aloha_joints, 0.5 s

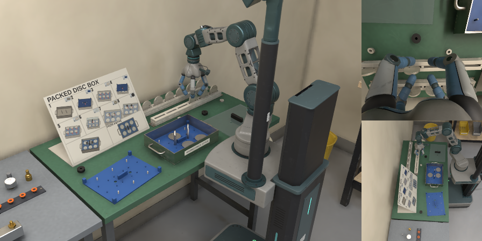R joints 66 -61 22 96 -3 63 -41, 522 -178 105, -2 2 -100, 78 63 0, 49, tips 0 -34 158, 33 0 157, 0 34 158, -34 0 157. Torso joints 578. Base. Camera -650 1221 1022, 57 -64 -51, -74 -67 0
[1.158, -1.070, 0.390, 1.668, -0.046, 1.107, -0.723, 0.30, 0.000, -0.034, 0.158, 0.033, 0.000, 0.157, 0.000, 0.034, 0.158, -0.034, 0.000, 0.157, 0.578, 0.000, 0.000, 0.000]

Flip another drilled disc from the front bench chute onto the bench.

[1.135, -0.987, 0.481, 1.562, 0.001, 1.100, -0.851, 0.30, 0.000, -0.034, 0.157, 0.034, 0.000, 0.157, 0.000, 0.034, 0.158, -0.034, 0.000, 0.157, 0.578, 0.000, 0.000, 0.000]
